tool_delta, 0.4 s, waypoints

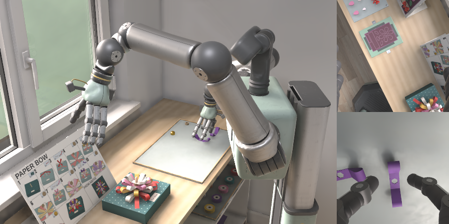R 193 1104 1964, -5 100 -6, -58 -8 -81, 36, tips 0 -28 145, 23 100 132, 0 26 147, -23 103 129. L -250 617 1122, -37 90 -23, -52 1 85, 126, tips 0 76 145, 23 -74 147, 0 -74 147, -23 -74 147. Base. Camera 1167, 0 45 89, 100 1 0

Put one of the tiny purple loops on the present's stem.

R507504514500500500491t500505499i500503497m500494499r500499500 L500500500 B500500500
